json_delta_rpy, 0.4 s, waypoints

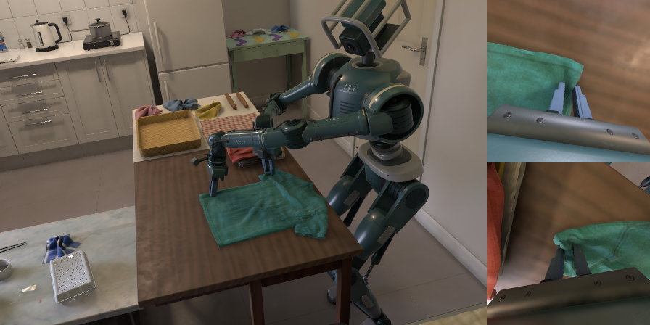R 356 -146 794, -3 5 -100, -62 78 6, 20. L 603 -71 795, 23 6 -97, 2 -100 -6, 17. Base. Camera 734 1301 1656, -16 -86 -48, -97 23 -9

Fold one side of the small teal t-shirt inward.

{"right": {"position": {"x": -4.1, "y": 5.6, "z": -2.1}, "rotation": {"roll": 0.1, "pitch": 0.2, "yaw": 0.0}, "grip": 0.08}, "left": {"position": {"x": -0.7, "y": 4.9, "z": -3.4}, "rotation": {"roll": 0.1, "pitch": -0.1, "yaw": -0.1}, "grip": 0.08}, "base": {"forward": 0.0, "left": 0.2, "turn_left": 0.0}}
